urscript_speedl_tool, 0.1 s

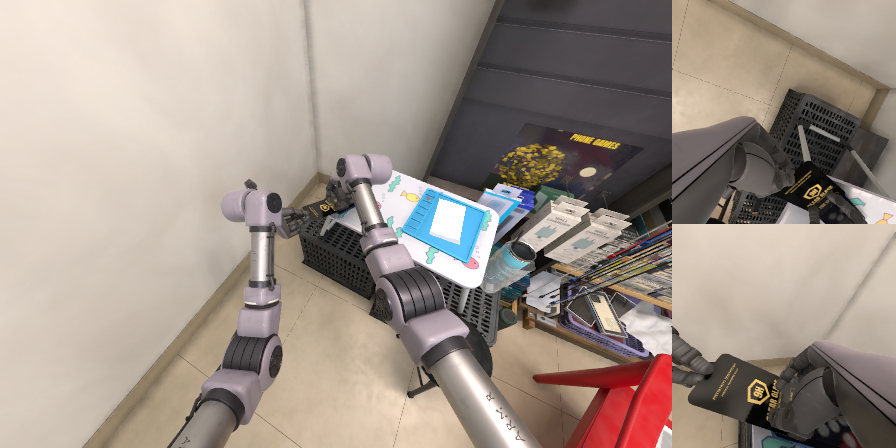R -7 556 506, -24 96 -15, -42 4 91, 12, tips 15 28 125, 22 66 126, 5 43 74, -11 40 66, -27 37 59. L -99 546 445, 79 31 53, 30 -95 11, 0, tips 15 -43 124, 21 -53 126, 5 -52 125, -12 -43 56, -28 -40 51. Base. Head -3 53. Camera 1150, 0 80 60, 100 0 0

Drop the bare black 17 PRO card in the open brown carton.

speedl(in_tool([-0.003, -0.002, 0.012, 0.00, 0.00, 0.00]), a=5) # right
rq_move(223) # right
set_thumb([0.000, 0.000, 0.000]) # right
set_index([0.000, 0.000, 0.000]) # right
set_middle([0.000, 0.000, 0.000]) # right
set_ring([0.000, 0.000, 0.000]) # right
set_little([0.000, 0.000, 0.000]) # right
speedl(in_tool([-0.003, -0.013, -0.043, 0.00, 0.00, 0.00]), a=5) # left
rq_move(255) # left
set_thumb([0.000, 0.000, 0.000]) # left
set_index([0.000, 0.000, 0.000]) # left
set_middle([0.000, 0.000, 0.000]) # left
set_ring([0.000, 0.000, 0.000]) # left
set_little([0.000, 0.000, 0.000]) # left
set_base([0.000, 0.000, 0.00])
set_head([0.00, 0.00])
